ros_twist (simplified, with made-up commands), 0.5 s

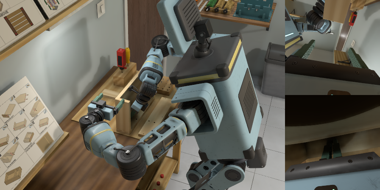R 433 -9 51, 43 -2 -90, -2 -100 1, 6. L 449 185 280, -3 -100 -1, 100 -3 0, 99. Base. Camera -193 1407 1281, 30 -76 -58, -93 -37 0

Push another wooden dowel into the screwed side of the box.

right_twist: {linear: {x: 0.000, y: -0.001, z: -0.005}, angular: {x: 0.00, y: 0.00, z: 0.00}}
right_gripper: {position: 0.000}
left_twist: {linear: {x: 0.000, y: 0.000, z: 0.000}, angular: {x: 0.00, y: 0.00, z: 0.00}}
left_gripper: {position: 0.100}
cmd_vel: {linear: {x: 0.000, y: 0.000}, angular: {z: 0.000}}
